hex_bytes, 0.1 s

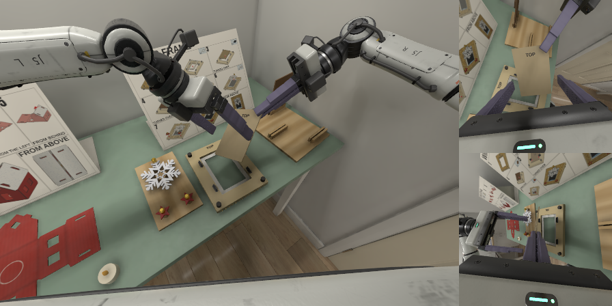R 83 300 376, -77 59 -24, 58 81 14, 2. L -4 316 319, 56 82 15, 74 -40 -54, 117. Base. Head -4 52. Camera 1284, 0 79 62, 100 0 0

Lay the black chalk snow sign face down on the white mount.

7F87FC80580F7EA7FBFFF800800800800800800162800800800800800
